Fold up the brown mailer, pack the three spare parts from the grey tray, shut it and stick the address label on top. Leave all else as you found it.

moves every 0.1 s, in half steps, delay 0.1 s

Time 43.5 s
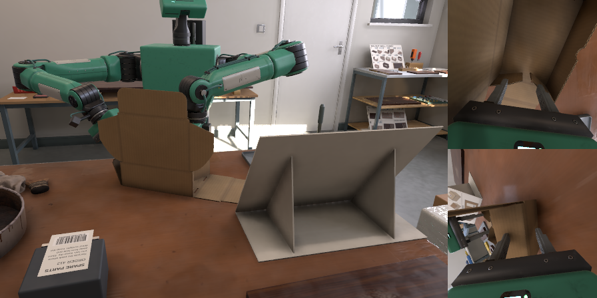C522 R426601477564573476428568514057e316554547 L478604463500600498517502598063e552531518

hold
hold
hold
R506504498502502514496
R508508496502504530490
R510514492498508548500
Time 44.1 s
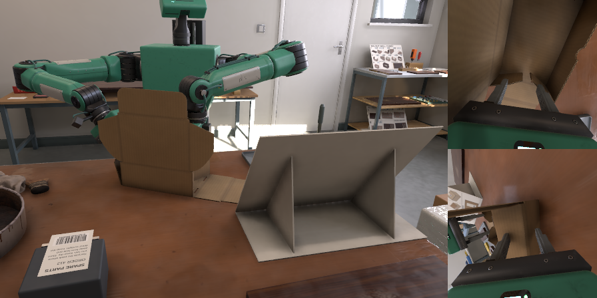C522 R427601477562575475426566514053e319553545 L478604463500600498517502598063e552531518

R508518492497510560495e580422447
R504518492493512564500e592418449
R498520490487516562497
R494526490480518558500
R488546488478516552494
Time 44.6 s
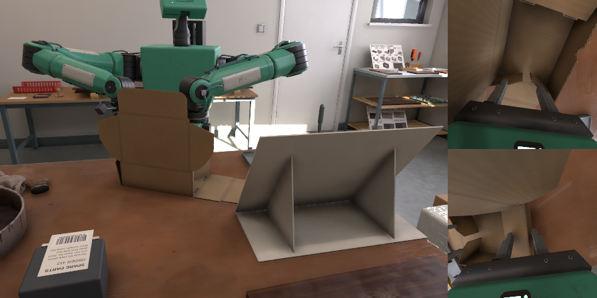C522 R429604475517593467405524520040e338535533 L478604463499600498517502598064e552531518

R484564484486512538500
R474580482496508524491
R468582482
R498506492502500500500 L498506492502500500500
R498506492 L498506492
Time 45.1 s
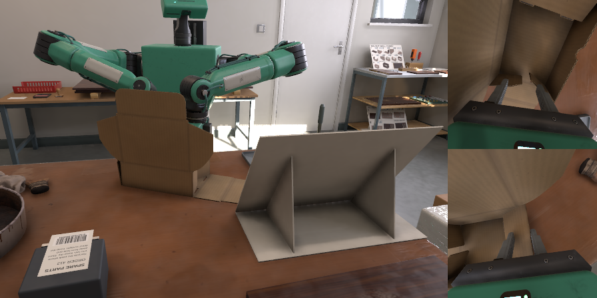C522 R430605475494588453403506524035e349529529 L478604464499600499517501599062e551532517

hold
R498508506500500506510
R498508506500500506500
R498506504502500506491
hold
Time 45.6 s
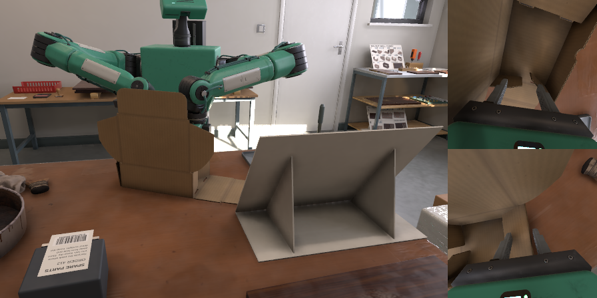C522 R430605474495588453403507524045e349529529 L478604462499600500516500599064e551532518

R498506504502500502500
hold
hold
hold
R498506504502500502506
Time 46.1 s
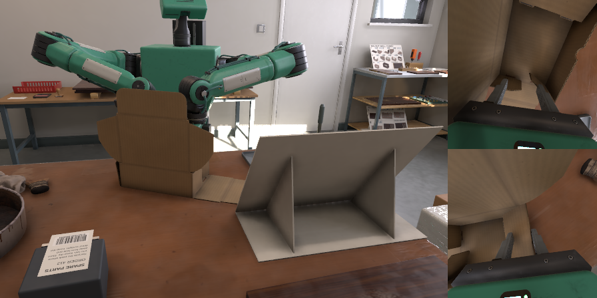C522 R430605474494588453403506525039e349528529 L478604462499600500516500599064e551532518

hold
L502506504494500500500
L502506504488500502500
L502506504486500502500
L504506504488500502500
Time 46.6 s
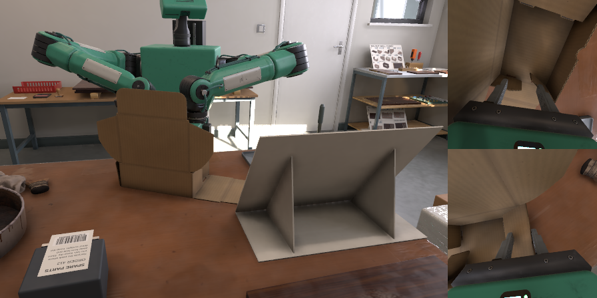C522 R430605474494588453403506525039e349528529 L478603462498600496516504599064e553531519

L508508502490500502500
L514508498
L516510496
L518512496
L514514498502502498500
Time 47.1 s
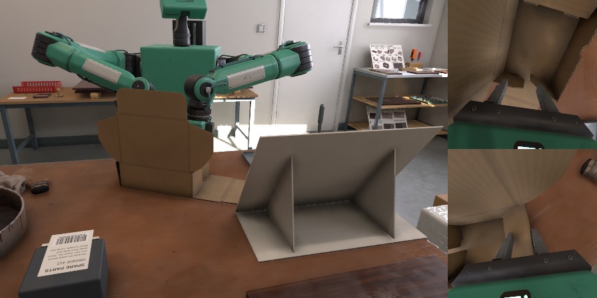C522 R430605474494588453403506525039e349528529 L480603461496599490516511598064e556531520

L508518502506502498500
L502522504508502496500e486508490
L502524504510502496500e482508488
L502524504508502496500
L502522504502500498500
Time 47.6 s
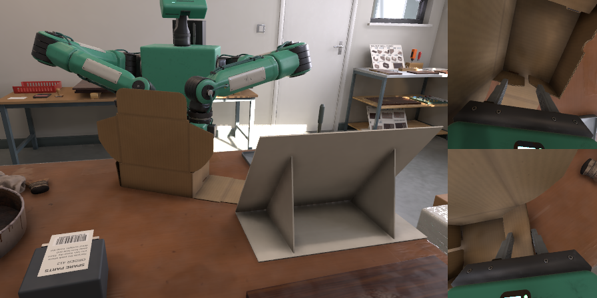C522 R430605474494588453403506525039e349528529 L481604461498600497517504599063e554531519

hold
hold
R498500504500488486510
R498496504496478472506
R498494502494476466500
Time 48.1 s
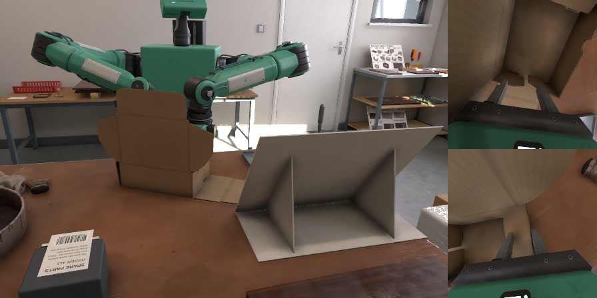C522 R430605474499588453403510522042e346529530 L481604461498600498517503599063e553532519

R500494498494478466500
R502496498494484472500
R502496498494488480500
R506498498498494488500
R506500498500498496500
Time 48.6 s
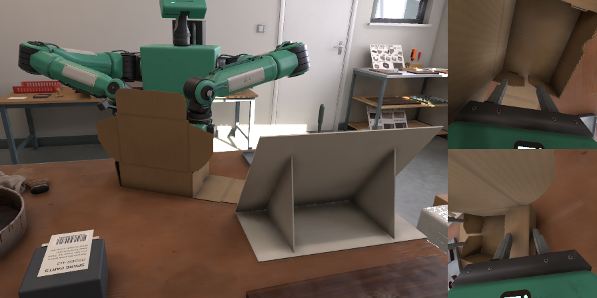C522 R430603474531581450407537503045e330538538 L481604460499600497516503599063e553531519

hold
R504500500
hold
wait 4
R502502502
hold
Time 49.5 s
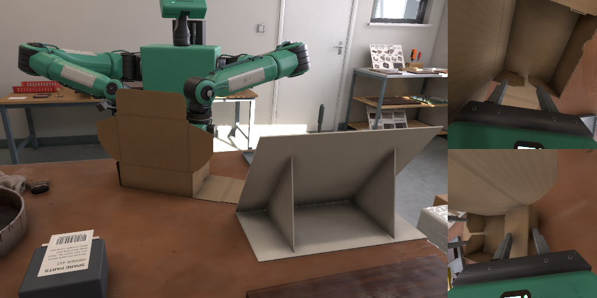C522 R430603473531581450408538503045e330538537 L481604460499600497516504599063e553531519

hold
hold
R504500500500500498500
R506498500
R508498498500500496500
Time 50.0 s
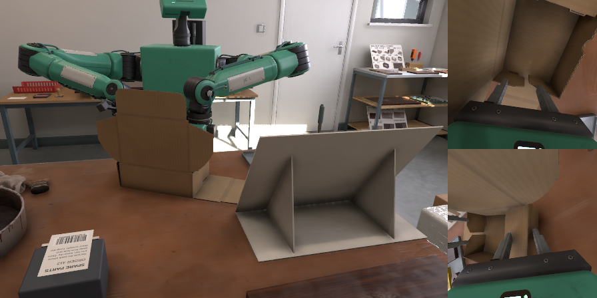C522 R431603474532580450408539503045e330538537 L481604460499600497516504599063e553531519

R508498498
R504498498498498498500
hold
hold
hold
R504500498502504506500
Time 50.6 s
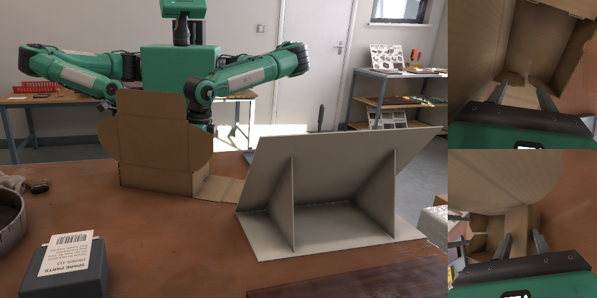C522 R432603473534579449409540502045e330539537 L481604460499600497516504599063e553531519

R504504496504510516500
R504506496506514524500e554468474
R504506494506514528500
R504506494506514528500
R502506494506512524500
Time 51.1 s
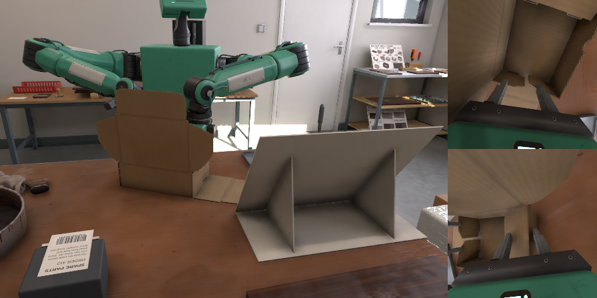C522 R432604472513586451404523514046e343532531 L481604460498600497516504599063e553531519

R502508494504510522500
R500510494504510518500
R502512496504510516500
R502512496502506512500
R502514496500502506500
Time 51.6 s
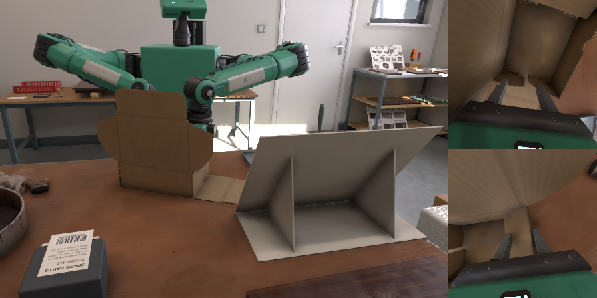C522 R432606471494589455403505523046e352529528 L481604460498600497516504599063e553531519

R500514496
R500516498500500500500
R500516498500500500497
R500514498
R502514498500500500500
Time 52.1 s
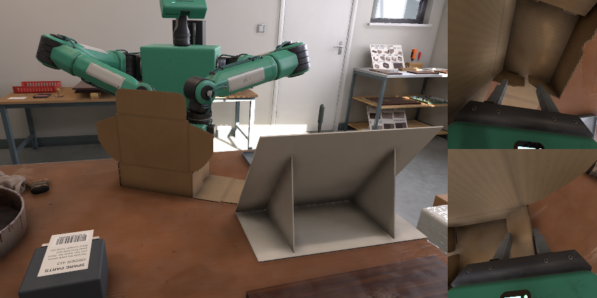C522 R431609471491589455403502524044e354530527 L481604460498600497516504599063e553531519

hold
R502506500
hold
hold
hold
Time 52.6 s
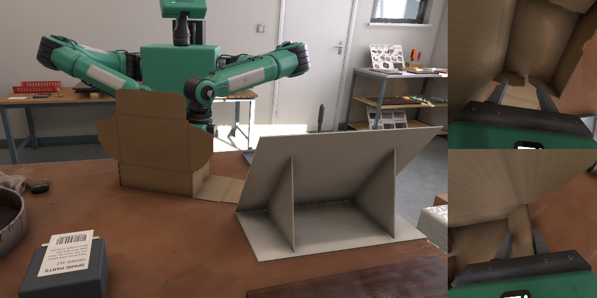C522 R431611470490589455403501525044e355531526 L481604460498600497516504599063e553531519

R500508498500500500496
R496516496500500500490
R492522496502500500500
R490526494502502502492
R488516496
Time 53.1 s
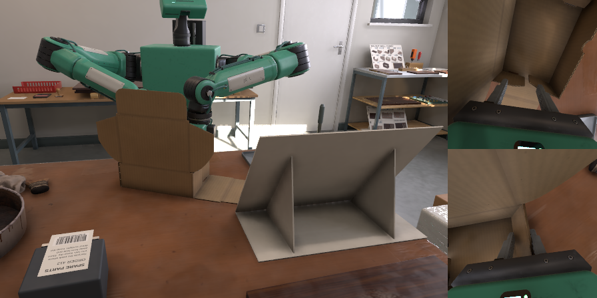C522 R429614470489589456403501525028e354533526 L481604460498600497516504599063e553531519

R490510498500500502496
R490504500
R490502500500502502490
R488500500500502502489
R488498500
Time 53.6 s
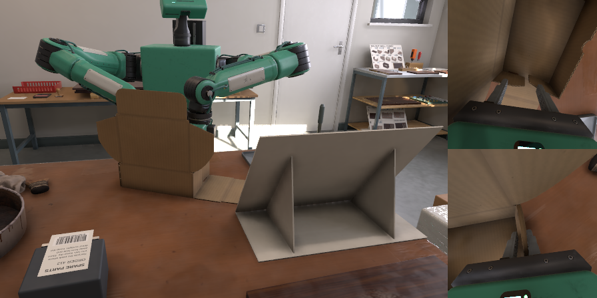C522 R428615470489589456403501525019e353533526 L481604460498600497516504599063e553532519

hold
R490498500500502502491
hold
hold
hold
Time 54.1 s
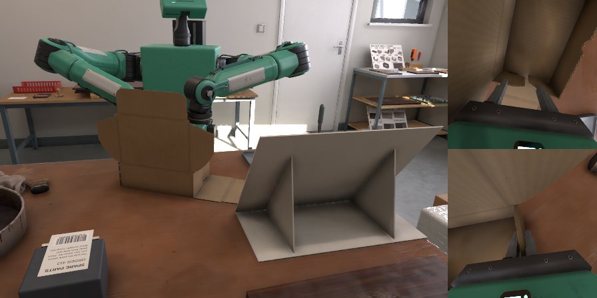C522 R427615470490589457403501525012e352534527 L481604460498600497516503599063e553531519

R494496498498502502495
hold
R496496498
R496494498
R496492498500502502495
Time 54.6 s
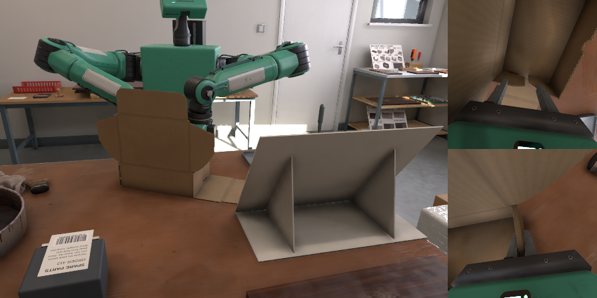C522 R427615470490589456403501525009e352533527 L481604460498600497516503599063e553531519

R496492498
R496492498498502502505
R496496498
R496500498
hold
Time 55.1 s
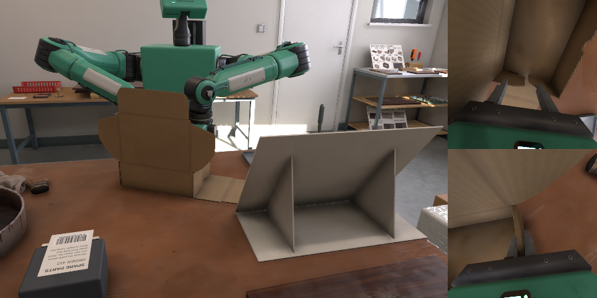C522 R427615470489589457403500525009e352533527 L481604460499600497516503599063e553531519

hold
hold
R496506498
R496516498
R496528498
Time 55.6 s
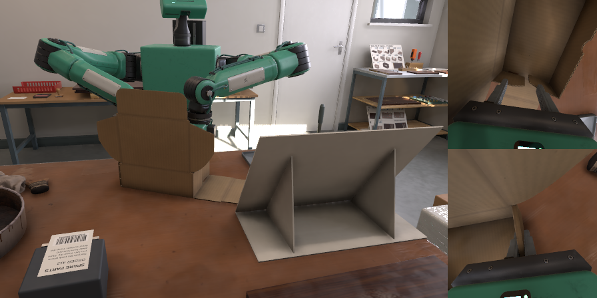C522 R427615470490589456403501525009e352534527 L481604460499600497516503599063e553531519

R496544498
R496552500502502502500
R498550500
hold
R496544498
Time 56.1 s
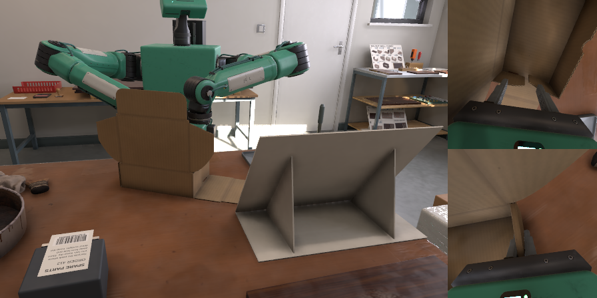C522 R427618470491590457403501525009e352536526 L481604461499600497516504599063e553532518

hold
hold
R498540498496502504506
R498540498496502504509
R498538496
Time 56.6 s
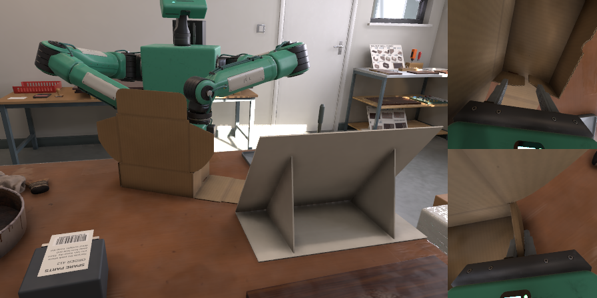C522 R427618470491590458403502525010e352536526 L481604461499600497516504599063e553532518

R498534496
R498532494
hold
hold
R498526494492502504506 L504512504
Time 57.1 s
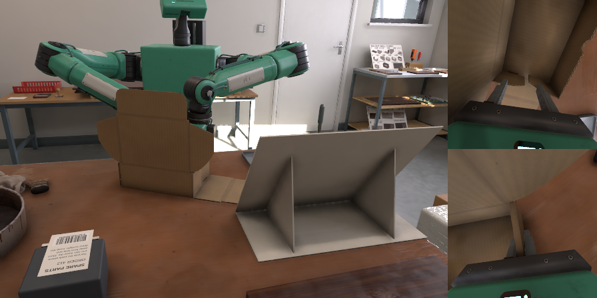C522 R427619471491591459403501525010e352536526 L481604461499600497516503599063e553532518

R498520496492502504504 L506502504
R500514496 L512484502502498500500
R500508496 L518466502502492500489
L530462498500480500500
L544474494500466500485e518484514
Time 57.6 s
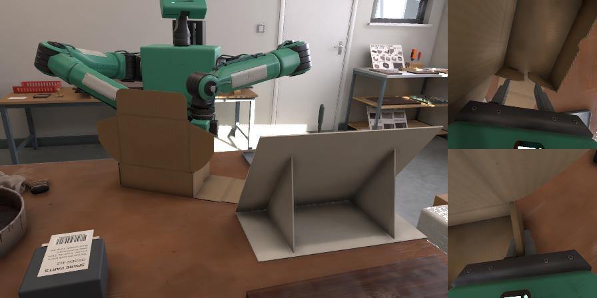C522 R427619471491591459403501525010e352536526 L484599460499600498512502599053e555531520

L558488492502452500500e522486516
L566498487502444498489
L570506487502442498500
L570512485502440500491
L568518485502440500500
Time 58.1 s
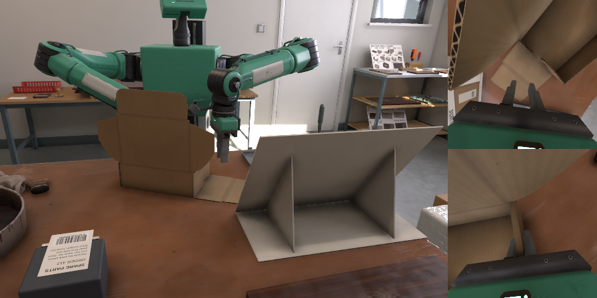C522 R427619471491591459403501524009e352536526 L500598457500600499465501594018e562528524

L566524483502440500492e520508512
L566526483500440500500
L564526483500442500497
L562528483500444500500
L556532486500446500495e512514506
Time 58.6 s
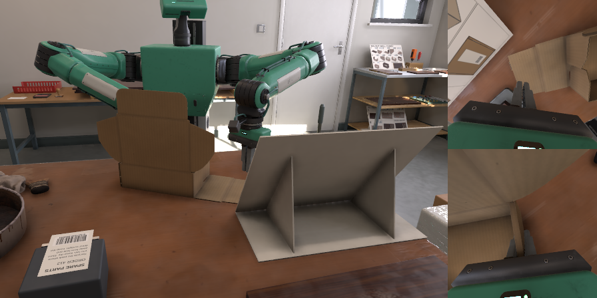C522 R427619471491591459403501524009e352536526 L518604453500600500421500561003e569531528

L542538490500454500500e504512500
L526546494500464500500
L514552498500474500500
L504552498498482500500
L500544500498490500500
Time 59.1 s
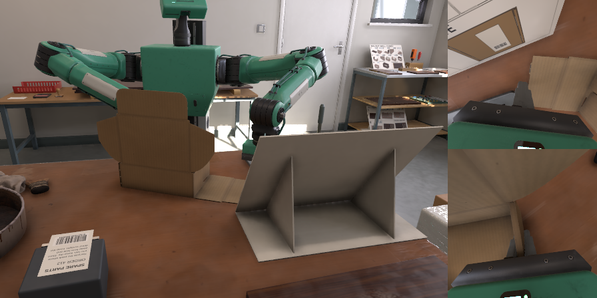C522 R427619471491591459403501524009e352536526 L526616451500600500405500530000e571536529

L498534500500494500500
L498524502
L498512502
L498512502
R498508496492502504500
hold
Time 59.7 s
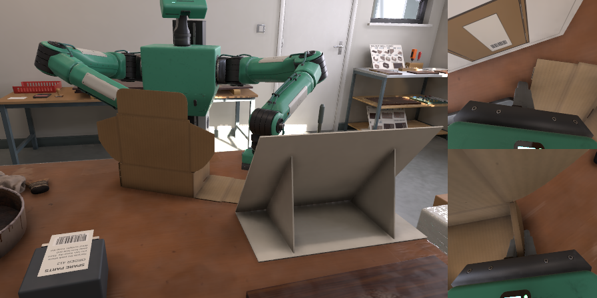C522 R427619471491591459403501524009e352536526 L526622450500600499403500526000e571539528

hold
L494510506500498500500
L488508512
L484508514
L482506512
L486502506502498504500e494498496
